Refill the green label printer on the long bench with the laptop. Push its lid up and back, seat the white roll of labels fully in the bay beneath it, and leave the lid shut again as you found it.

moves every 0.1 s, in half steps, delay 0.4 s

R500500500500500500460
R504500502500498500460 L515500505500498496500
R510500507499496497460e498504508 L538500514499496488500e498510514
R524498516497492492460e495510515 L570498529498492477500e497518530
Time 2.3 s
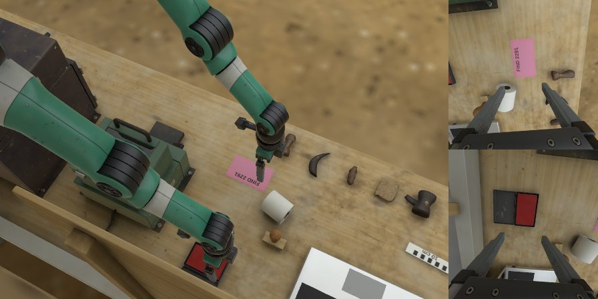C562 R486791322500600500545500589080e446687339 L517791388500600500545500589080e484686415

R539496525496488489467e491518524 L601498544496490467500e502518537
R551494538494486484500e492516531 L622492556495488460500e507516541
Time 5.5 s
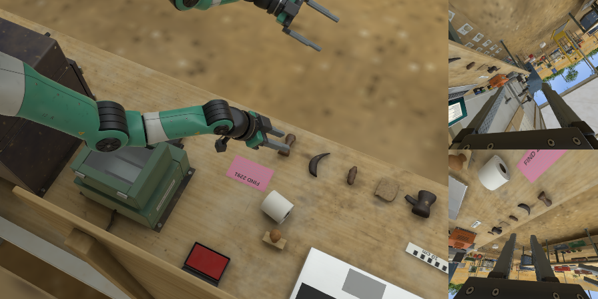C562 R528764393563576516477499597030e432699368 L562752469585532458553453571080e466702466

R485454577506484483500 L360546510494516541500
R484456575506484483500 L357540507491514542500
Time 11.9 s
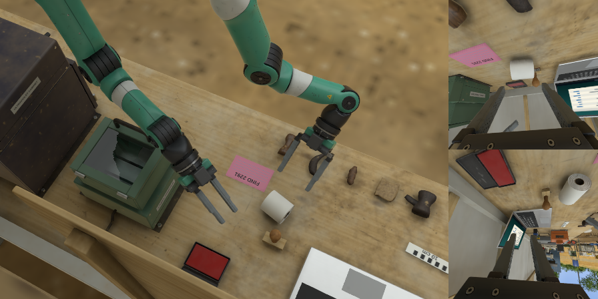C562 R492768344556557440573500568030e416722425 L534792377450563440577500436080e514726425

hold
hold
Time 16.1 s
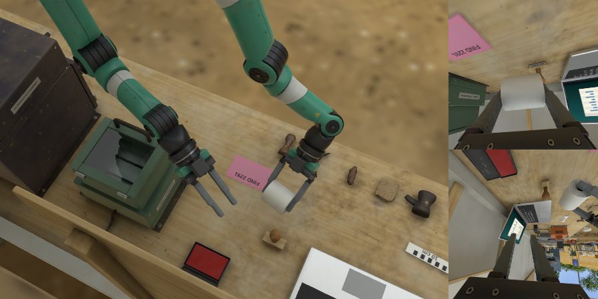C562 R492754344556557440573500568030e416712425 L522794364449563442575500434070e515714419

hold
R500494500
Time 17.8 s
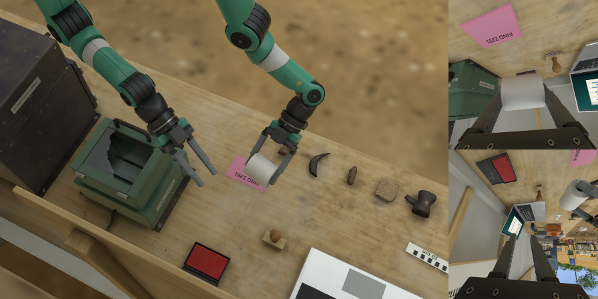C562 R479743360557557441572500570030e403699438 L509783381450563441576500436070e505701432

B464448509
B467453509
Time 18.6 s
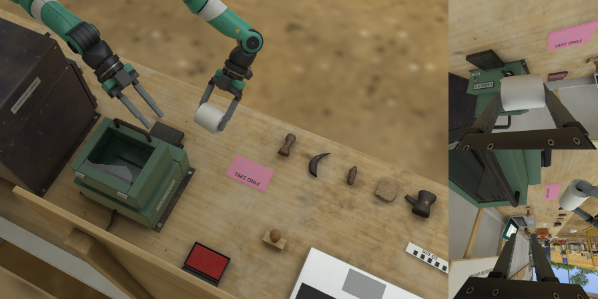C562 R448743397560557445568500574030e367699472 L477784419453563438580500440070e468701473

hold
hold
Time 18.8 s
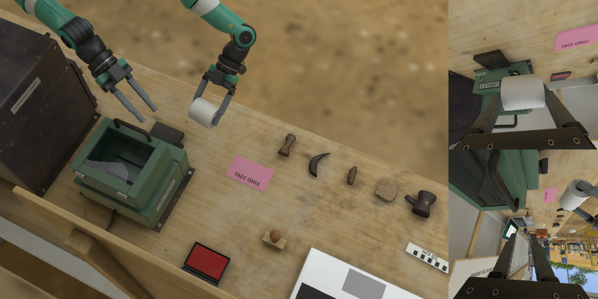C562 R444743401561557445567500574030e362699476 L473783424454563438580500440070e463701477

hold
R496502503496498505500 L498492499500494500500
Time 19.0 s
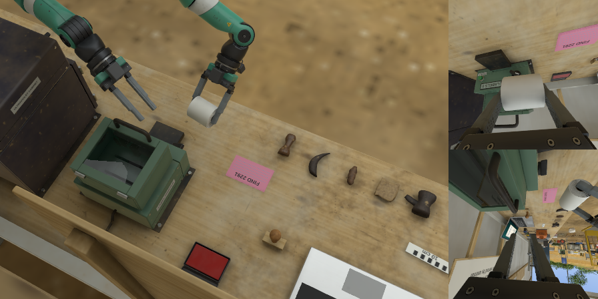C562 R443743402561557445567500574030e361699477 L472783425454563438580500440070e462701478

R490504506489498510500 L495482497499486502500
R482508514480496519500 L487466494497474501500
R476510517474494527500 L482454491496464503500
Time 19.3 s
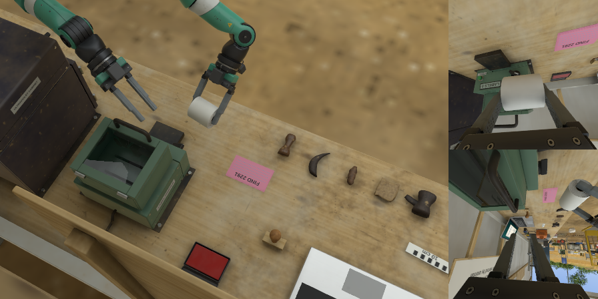C562 R444743402561557445567500574030e361699477 L472783424454563438580500440070e463701478

R471512519471492533500 L480444490495458502500
R471510519469492536500 L480440490495456502500
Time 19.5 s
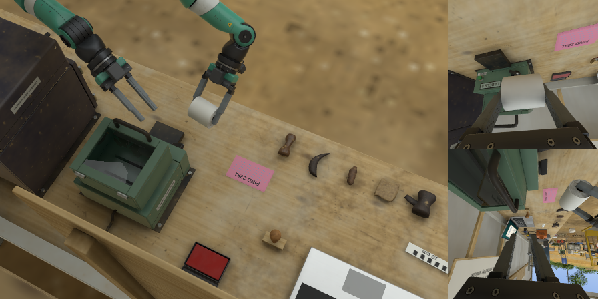C562 R444743402561557445567500574030e361699477 L472783424454563437580500441070e462701478

R469512518471492537500 L483438490495454502500
R471510519471492537500 L481440489495454502500
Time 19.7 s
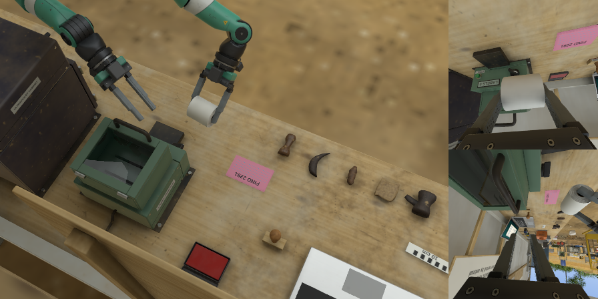C562 R442744403559557443566507575030e361700478 L472781424457563435584500445070e456703480

R471512519473492538500 L483440490493454501500
R471510519475492539500 L482440491493456501500
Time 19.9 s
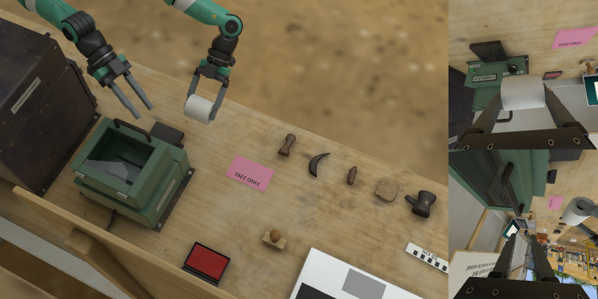C562 R440745405555557439563519575030e359701480 L470777423465562430590500455070e445705484

R470510521477494540500 L483440494494456499500
R471510519478494541500 L483442494496456500500
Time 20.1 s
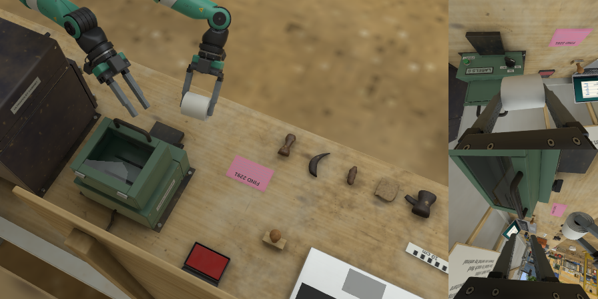C562 R438746406551558436560528575030e358701482 L469773423472562426593500464070e435705488

R474508517481494535500 L485450495496462500500
R481508513487494527500 L489460495496472500500
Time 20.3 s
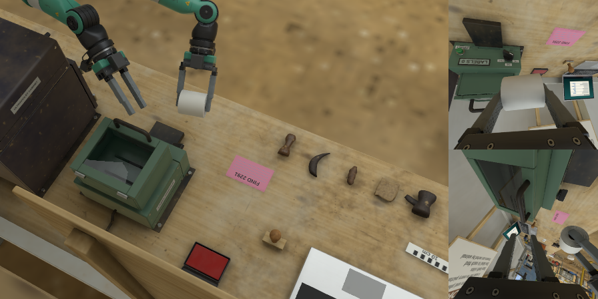C562 R435747408546557432553543573030e358702484 L467767422484561422598500480070e427704491

R489504508492496516500 L493474497496484500500
hold
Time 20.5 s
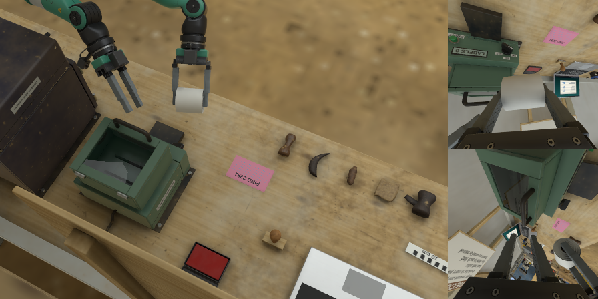C562 R433748409541557429546554570030e357702486 L465763421494559420600500493070e419702495

hold
R500500500
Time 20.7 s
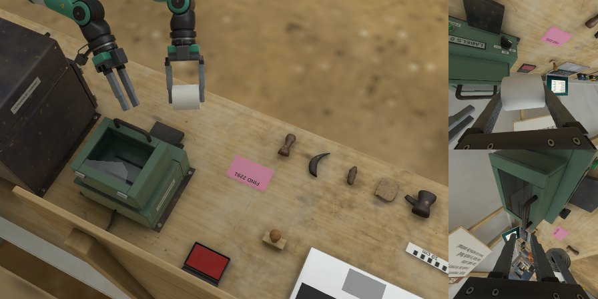C562 R430748411536557426539563567030e357702487 L464758421504559419600500505070e414700501

hold
hold
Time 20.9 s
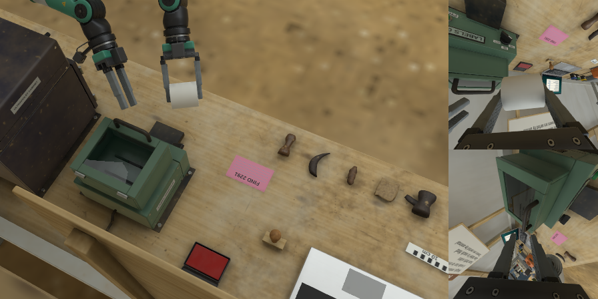C562 R429749412534557425534566566030e356703487 L463756421508558419599500510070e413698505

R501512489
R503524475500502500500
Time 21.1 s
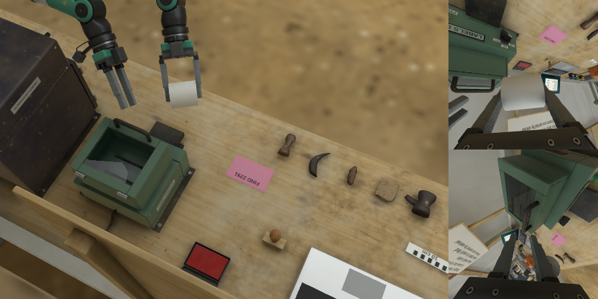C562 R429749412533557425533568566030e356703487 L463755420510557419599500512070e413698506

R507538457
R513548446
R516548443500502500500
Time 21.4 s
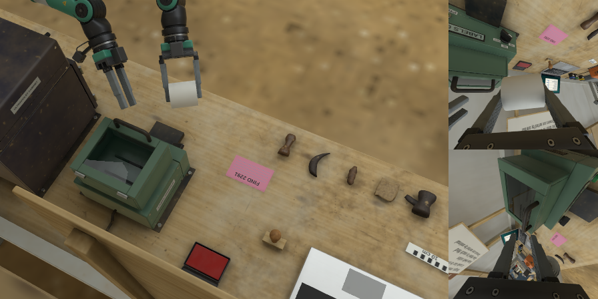C562 R429749412533557425533568566030e356703487 L463755420510557419599500512070e413698506

R517544446
R515532459
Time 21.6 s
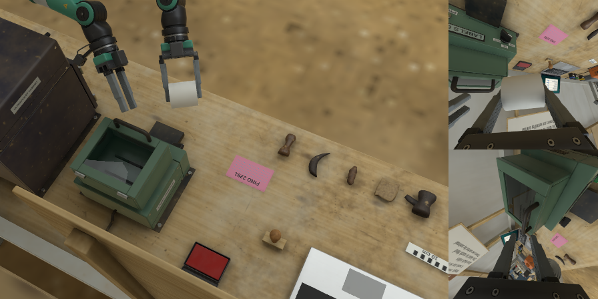C562 R429751410532557425533568566030e357702487 L463755420510557419599500512070e413698506

R512524470
R508514484
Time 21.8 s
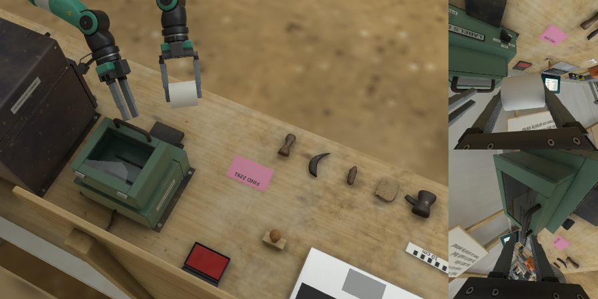C562 R430755405532557424533568565030e361701484 L463755420510557419599500512070e413698506

hold
hold
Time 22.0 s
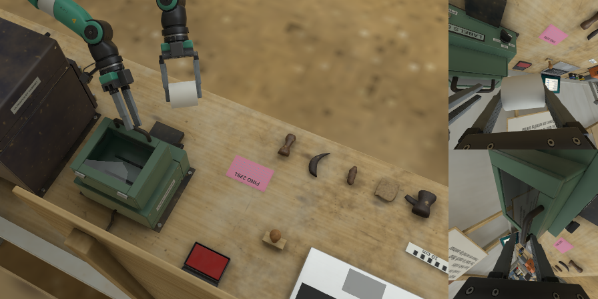C562 R432759401532557424534568565030e365698480 L463755420510557419599500512070e413698506

R498502499502500501470
hold
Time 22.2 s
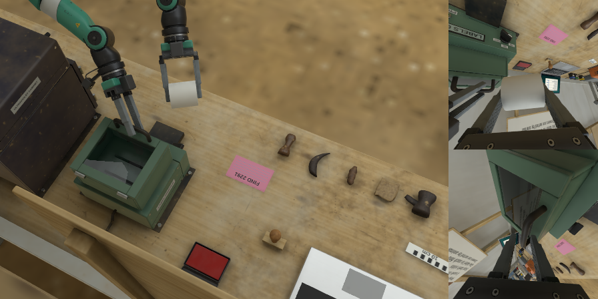C562 R433761398532557424534568565030e369696477 L463755420510557419599500512070e413698506

hold
hold
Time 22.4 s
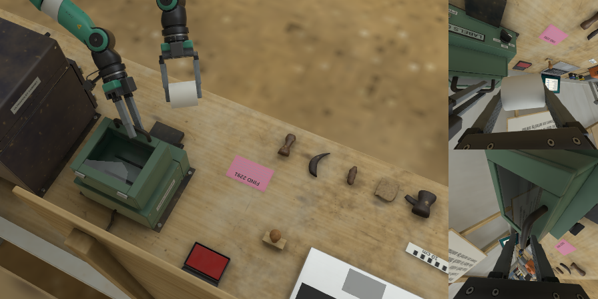C562 R433761398532557424534568565030e371695475 L463755420510557419599500512070e413698506

hold
hold
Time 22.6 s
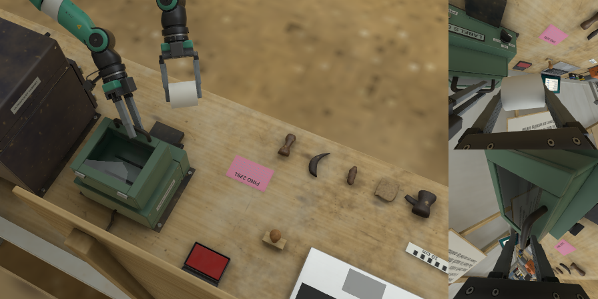C562 R433761398532557424534568565025e371695475 L463755420510557419599500512070e413698506

hold
R499494497 L492500494500504500500
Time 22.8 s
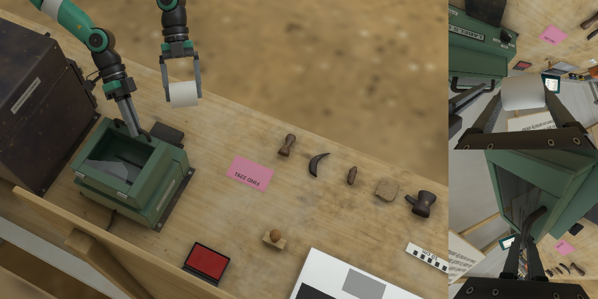C562 R433761398532558425534567566012e371695475 L463755420510557419599500512070e413698506

R498484495 L480502486500508500500
R494468488 L461502475502518501500
R489446477 L446504465503526499500
R482426465 L434506457503532499500
R475414450 L429506455503534499500
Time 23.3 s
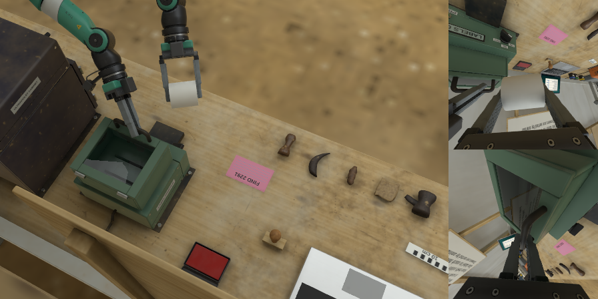C562 R433761398532558425534567566012e370695475 L463755420510557419599500512070e413698506

R467408435498498499500 L426506451503536499500
R461412424501498498500 L425506453504536500500
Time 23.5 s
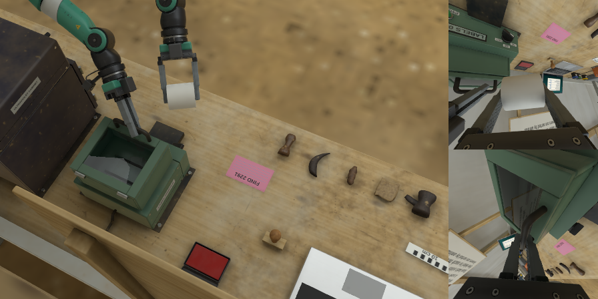C562 R433760397531558425534567566012e370696475 L461755419507558419600500508070e415698507

R457422415506498496500 L425506453504536500500
R452434406512500493500 L427506454504536500500
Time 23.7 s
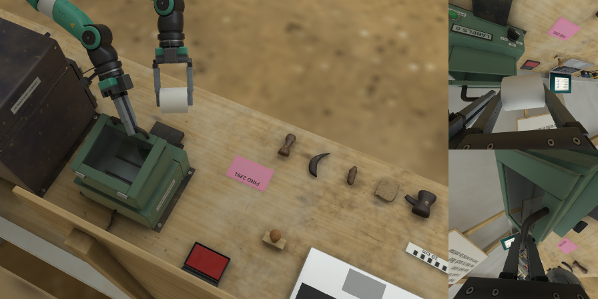C562 R432755395531558425534567566012e367697476 L456756416500559419600500499070e418699509

R450446401517500493500 L428508452504534500500
R446458396518500491500 L431510449504530500500
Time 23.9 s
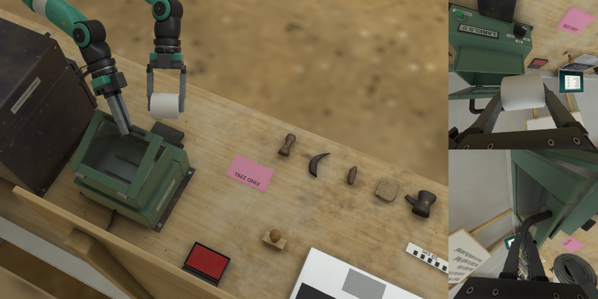C562 R430747391531558425534567566012e365698476 L450756412492559420599499490070e423700509

R445474394518500491500 L435514447507524499500
R446488396518498491500 L438518444508518497500
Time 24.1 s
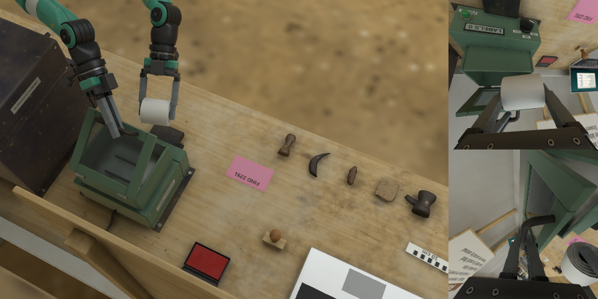C562 R426740385532559426535565567012e363697473 L444757408484560422598499479070e427701507

R447500402517498493500 L442520441509514495500
R454508411514498494500 L445520443509510495500
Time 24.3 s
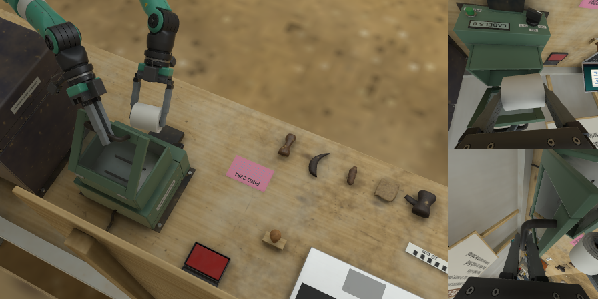C562 R422735377534562429537561570012e363695468 L438758404476561425595499470070e431703504

R464512432512500494500 L455516454508508497500
R474510452 L467510467505506498500
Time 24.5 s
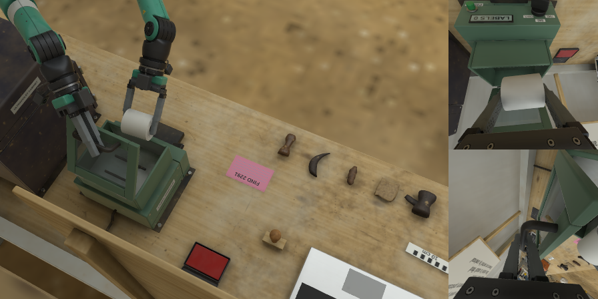C562 R418733368535565432538556573012e363692461 L432759400471563428593500463070e434704500

R484504473503500499500 L483506481
L491502491
